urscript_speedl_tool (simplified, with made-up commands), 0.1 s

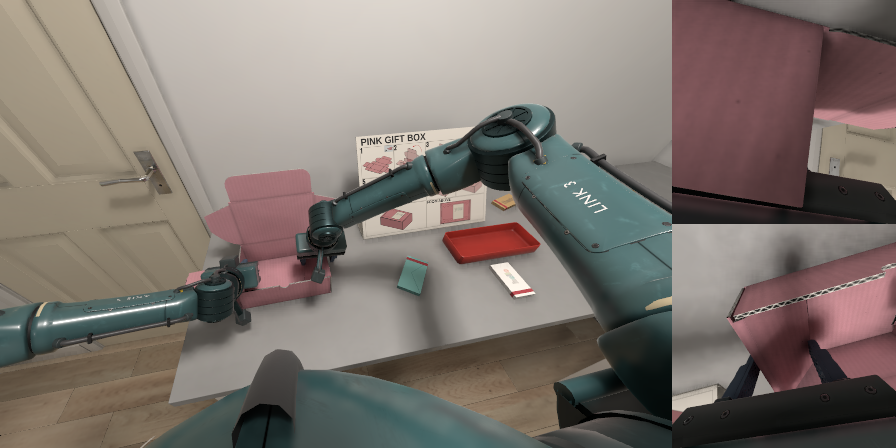R -49 507 409, -14 94 32, -98 -8 -20, 65. L -243 508 392, -15 57 81, -98 0 -18, 2. Base. Head -11 43. Camera 554, 0 68 73, 100 0 0

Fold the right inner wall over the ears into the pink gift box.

right: speedl(in_tool([-0.003, -0.020, 0.040, 0.21, -0.63, -0.02]), a=5)
right: rq_move(105)
left: speedl(in_tool([0.000, 0.000, 0.000, 0.00, 0.00, 0.00]), a=5)
left: rq_move(254)
set_base([0.000, 0.000, 0.00])
set_head([0.00, 0.00])
